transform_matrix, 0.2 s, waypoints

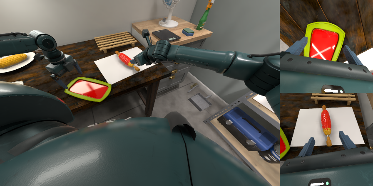R 547 186 135, 51 65 -57, 84 -51 16, 75. L 338 502 65, 1 5 -100, 100 2 1, 110. Camera 99 23 442, 56 19 -80, 32 -95 0
right matrix: 0.183 0.842 0.507 0.547 0.560 -0.513 0.650 0.186 0.808 0.165 -0.566 0.135; gripper: 0.075
left matrix: -0.021 1.000 0.010 0.338 0.999 0.020 0.046 0.502 0.046 0.011 -0.999 0.065; gripper: 0.110

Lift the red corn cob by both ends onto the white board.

right matrix: 0.185 0.842 0.507 0.548 0.560 -0.514 0.649 0.186 0.807 0.163 -0.567 0.135
left matrix: -0.020 1.000 0.010 0.334 0.999 0.020 0.046 0.502 0.046 0.011 -0.999 0.042
